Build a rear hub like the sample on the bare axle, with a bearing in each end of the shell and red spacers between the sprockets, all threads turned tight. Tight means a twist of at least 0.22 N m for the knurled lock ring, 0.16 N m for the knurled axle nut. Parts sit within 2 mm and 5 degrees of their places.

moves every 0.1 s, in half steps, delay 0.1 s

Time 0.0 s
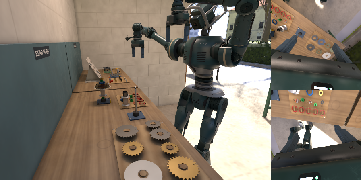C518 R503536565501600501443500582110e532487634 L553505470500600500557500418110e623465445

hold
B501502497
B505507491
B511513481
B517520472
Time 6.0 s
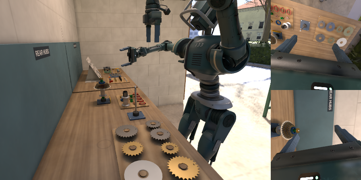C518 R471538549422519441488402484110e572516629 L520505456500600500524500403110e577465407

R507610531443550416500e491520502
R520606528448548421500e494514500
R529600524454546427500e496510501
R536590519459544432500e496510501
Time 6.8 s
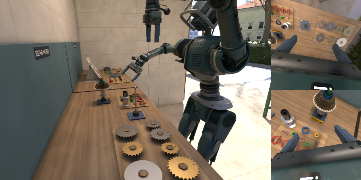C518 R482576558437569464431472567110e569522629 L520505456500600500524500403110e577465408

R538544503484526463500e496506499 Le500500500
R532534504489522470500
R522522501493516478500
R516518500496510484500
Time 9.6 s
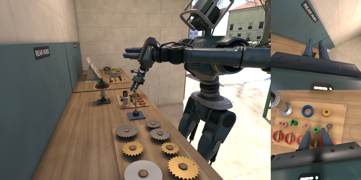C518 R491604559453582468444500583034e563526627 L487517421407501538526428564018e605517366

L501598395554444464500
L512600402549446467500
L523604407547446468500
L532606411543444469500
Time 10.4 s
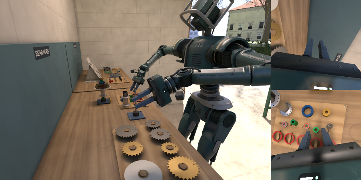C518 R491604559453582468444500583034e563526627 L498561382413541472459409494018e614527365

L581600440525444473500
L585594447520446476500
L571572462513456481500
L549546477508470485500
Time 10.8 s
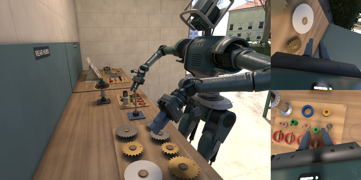C518 R491604559453582468444500583034e563526627 L515581370437560451454420461018e616529365

L523522489
L507508496500496498500
hold
hold
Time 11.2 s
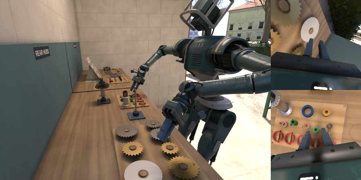C518 R491604559453582468444500583034e563526627 L520585368445564447454423455018e616530365

hold
hold
hold
L500500502
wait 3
R498514500
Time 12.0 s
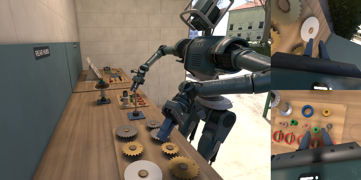C518 R491604559453582468444500583034e563526627 L520585368445564447454423455018e616530365

R497528497
R494540492
R490544489
R488536491
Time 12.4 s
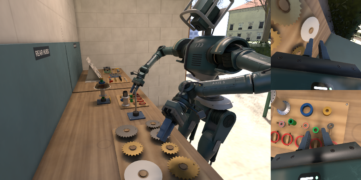C518 R490609558453582468444500583034e560528626 L520585368445564447454423455018e616530365

R489524493
R495512497
R497506497
hold
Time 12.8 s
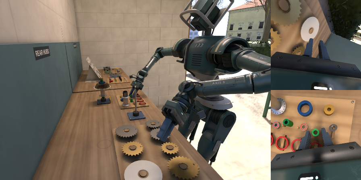C518 R488614557453582468444500583034e556531624 L520585368445564447454423455018e616530365

R500500500
R500500500500500500466
hold
R500500500
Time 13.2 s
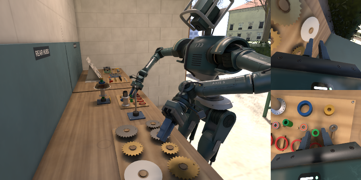C518 R488615557453582468444500583029e556531624 L520585368445564447454423455018e616530365

hold
hold
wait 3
R500476500
R501452494
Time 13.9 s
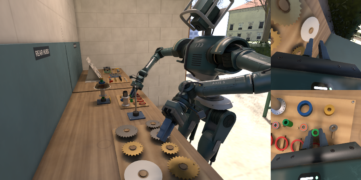C518 R488615557453582468444500583019e556531624 L520585368445564447454423455018e616530365

R505432472
R507424446
R509430422
R512440404
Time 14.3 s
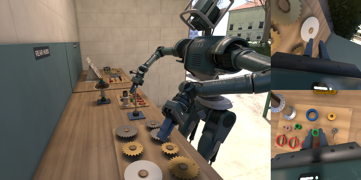C518 R489602551453582468444500583019e557529625 L520585368445564447454423455018e616530365

R512448396e431512462
R512448396
R511448398
R513448396498500500500
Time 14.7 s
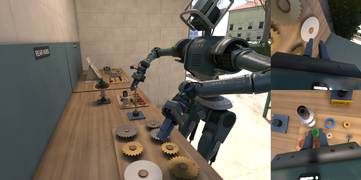C518 R492590531452582468444499583019e544531617 L520585368445564447454423455018e616530365

R513448396
R513448396e422496417
R513448398e426490407
R513448398e432484399 L500500500
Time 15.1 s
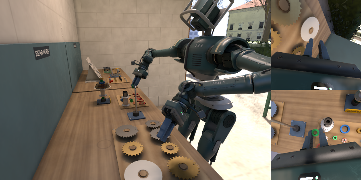C518 R494579509453582468444500583019e528532602 L520585368445564447454423455018e616530365

R513448396e440482394
R513448398e450480393
R513454408e464480406
R511464424e476482424
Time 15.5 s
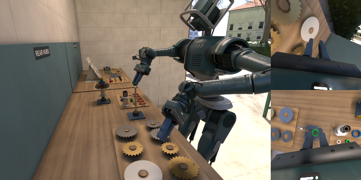C518 R497568488452582468444499583019e515528580 L520585368445564447454423455018e616530365

R506486450e486490449
R502504474
R500508492
hold
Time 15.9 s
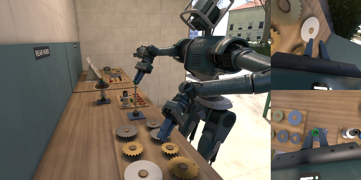C518 R499564476452582468444499583019e511526568 L520586368445564447454423455018e616531365

hold
hold
R498508501
R495516505
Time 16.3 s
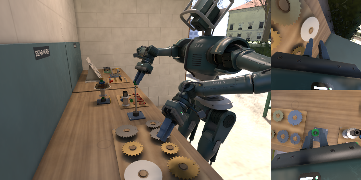C518 R499565476452582468444500583019e511526568 L520585368445564447454423455018e616530365

R495528505
R498540501
R500564500
R500590500
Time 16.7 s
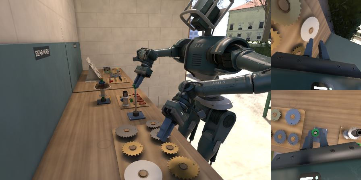C518 R498572477452582468444500583019e512529569 L520585368445564447454423455018e616530365

R500604500e508548502
R500606502
R500602502
R500596502
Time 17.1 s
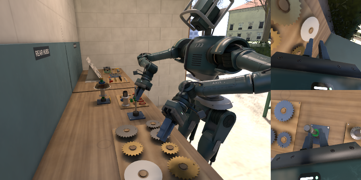C518 R498590477452582468444500583019e513540569 L520585368445564447454423455018e616530365

R500574502
R500552502
R500534502
R500524502
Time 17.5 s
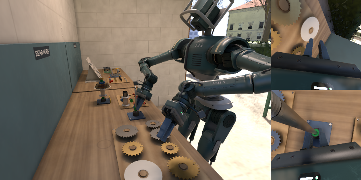C518 R498606477453582467443500582019e516549569 L520585368445564447454423455018e616530365

R500512502
hold
hold
hold
R500500500500500500510
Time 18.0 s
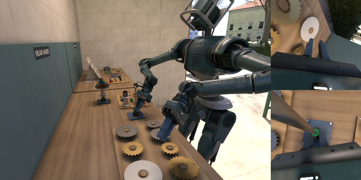C518 R498609477452581467443500582019e517550568 L520585368445564447454423455018e616530365

R500500500500500500509
hold
hold
R502496500
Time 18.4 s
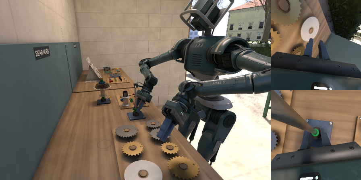C518 R498609477452581467443500582028e517551568 L520585368445564447454423455018e616530365

R511480507e495482505
R521462514e495476513
R530444520
R532438522500498500509
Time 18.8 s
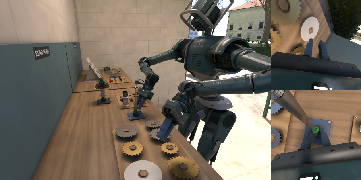C518 R501604479452581467443500582028e516548570 L520585368445564447454423455018e616530365

R518452525503494497500
R500472533507490496500
R486490558516478492500
R479500585522466487500
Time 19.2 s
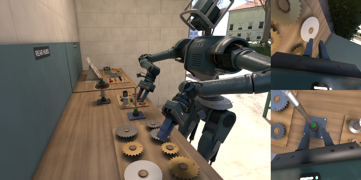C518 R504595485456584467439498579037e516542576 L520585368445564447454423455018e616530365

R474504603524460485500e529444590
R473502609527456484500
R472502611529456484500
R472504611529456484500
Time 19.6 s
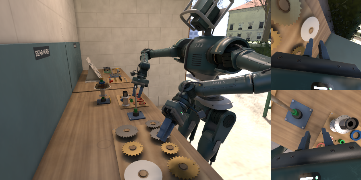C518 R498596507474593473418493557037e521532593 L520585368445564447454423455018e616530365

R474504613529456484500
R474502613529456484500
R474506611529456484500
R474514605526458486500
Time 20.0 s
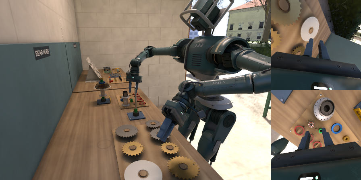C518 R492596530491599487404495528037e528527603 L520585368445564447454423455018e616530365

R480538582519468488500e505500505
R486558554515478491500e495508495
R491556527509488496500
R497542512
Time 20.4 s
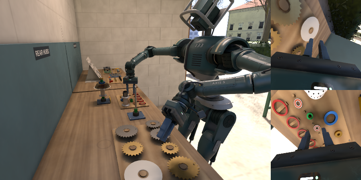C518 R488605546500600499400500506037e530527605 L520585368445564447454423455018e616530365

R499520504
R500508500
hold
hold
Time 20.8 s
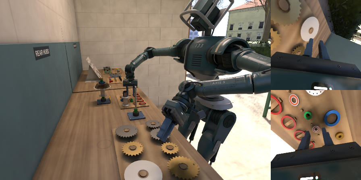C518 R488609546500600500400500506037e529529604 L520585368445564447454423455018e616531365

R500514502
R500530502
R501536502
R500530502
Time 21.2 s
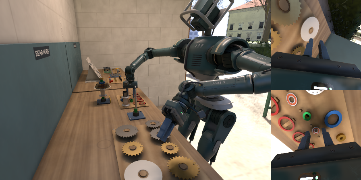C518 R488612546500600500400500506037e529530604 L520585368445564447454423455018e616531365

R500518502
R500508500
hold
hold
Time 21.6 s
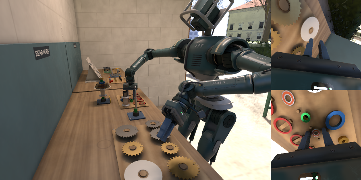C518 R488616547500600500400500506037e528532603 L520585368445564447454423455018e616531365

R500500500500500500464
hold
hold
hold
hold
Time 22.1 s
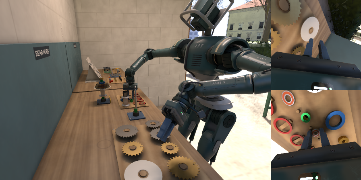C518 R488616547500600500400500506024e528532603 L520585368445564447454423455018e616531365

hold
R500478500
R500454500
R501430496
R502420490e502464507
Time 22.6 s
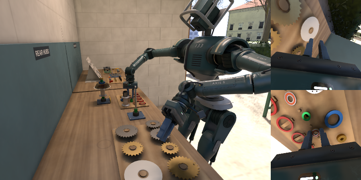C518 R488612547500600500400500506024e529531604 L520585368445564447454423455018e616531365

R504424466e492472492
R509436440e476478473
R512446418
R513446408
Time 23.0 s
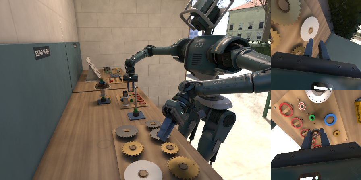C518 R489598542500600500400500506024e527525603 L520585368445564447454423455018e615530365

R513442404
R515444405
R513444406e464472429
R513442404
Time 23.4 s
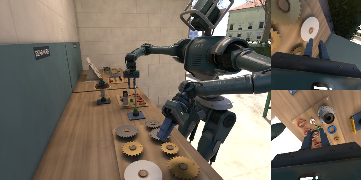C518 R492585521500600501400500506024e519521590 L520585368445564447454423455018e616531365

R513444406
R515444407498500500500
R513442404
R515444407e486468414
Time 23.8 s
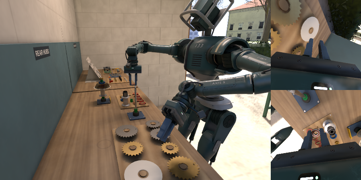C518 R495573501500600501400500506024e513515574 L520585368445564447454423455018e616531365

R514448411e492468416
R512450418e497472421
R509462438
R505478462
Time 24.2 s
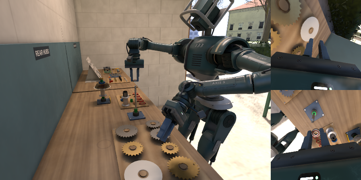C518 R498561482500600500400500506024e511509556 L520585368445564447454423455018e616530365

R502490482
hold
hold
hold
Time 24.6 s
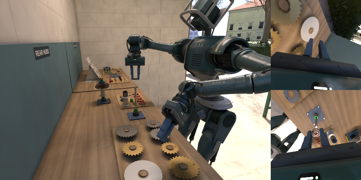C518 R499558477500600500400500506024e512508551 L520585368445564447454423455018e616530365

hold
R500514502
R498528501
R498540501
R498542501
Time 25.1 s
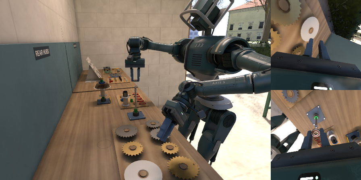C518 R499562477500600500400500506024e511509551 L520585368445564447454423455018e616530365

R500534502502500500500
R500526500
R500520498
R500518500
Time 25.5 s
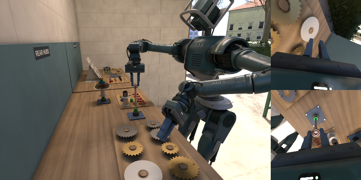C518 R498569477500600501400499506024e511513551 L520585368445564447454423455018e616530365

hold
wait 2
R500504502
R500500502500500500510
R500500502500500500509
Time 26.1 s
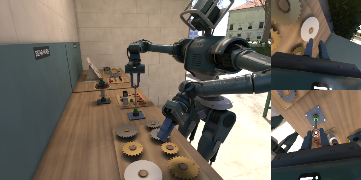C518 R498569477499600501400499506024e511514551 L520585368445564447454423455018e616530365

hold
hold
R500496500
R500482502e502484500
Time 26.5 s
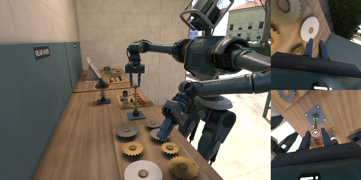C518 R498569478499600501400499506033e511514552 L520585368445564447454423455018e616530365

R496470509500504500517
R489478526500512500500
R480498547500522500500
R469524566500532498500
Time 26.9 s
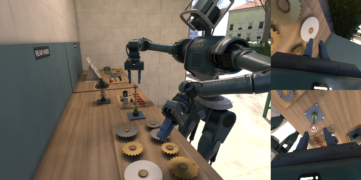C518 R497565481499600501401499512049e511511554 L520585368445564447454423455018e616530365

R461542581500538498500
R460550587500540500500e508522574
R461552589500540500500e513518573
R461552589500540500500
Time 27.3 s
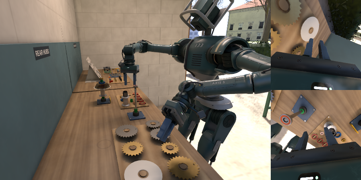C518 R489574498500600500408500538050e512515567 L520585368445564447454423455018e616530365

R462552587500540500500
R467554574500536500500
R473556557500528500500
R484548533500516500500
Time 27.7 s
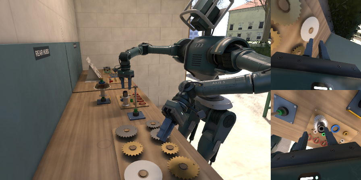C518 R482585515500600500421500562050e515520580 L520585368445564447454423455018e616530365

R493536513
R500520502
hold
hold
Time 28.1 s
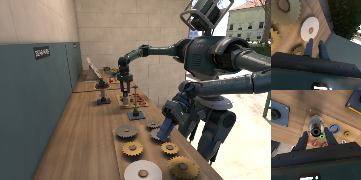C518 R480591517500600500424500565050e516524582 L520585368445564447454423455018e616530365

hold
R500516502
R498530501e499504498
R498536501e498508493 Le498496500
R498528500
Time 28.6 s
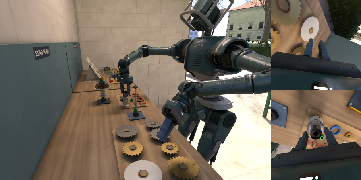C518 R480596518500600500424500565050e515525582 L520585368445564447454423455018e616531365

R500520500
hold
R500502500
R500500500500500500460
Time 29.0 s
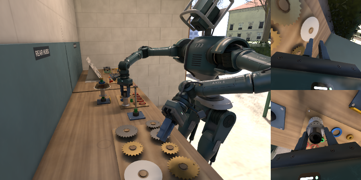C518 R480599518500600500424500565050e515526582 L520585368445564447454423455018e615530365

R500500500500500500460
R500500500500500500460
R500500500500500500460
hold
